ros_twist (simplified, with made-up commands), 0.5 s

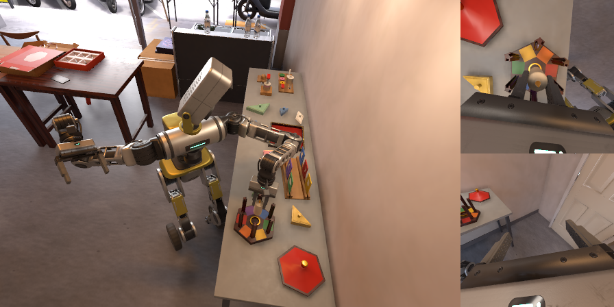R 179 -427 403, 90 8 -43, 26 -89 37, 110. L 444 123 176, 18 -20 -96, -77 -64 -1, 34. Base. Camera 854 -300 1071, -58 37 -72, 50 87 4

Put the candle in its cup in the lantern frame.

right_twist: {linear: {x: 0.000, y: 0.000, z: 0.000}, angular: {x: 0.00, y: 0.00, z: 0.00}}
right_gripper: {position: 0.110}
left_twist: {linear: {x: 0.000, y: 0.001, z: -0.133}, angular: {x: -0.01, y: 0.00, z: 0.01}}
left_gripper: {position: 0.024}
cmd_vel: {linear: {x: 0.000, y: 0.000}, angular: {z: 0.000}}
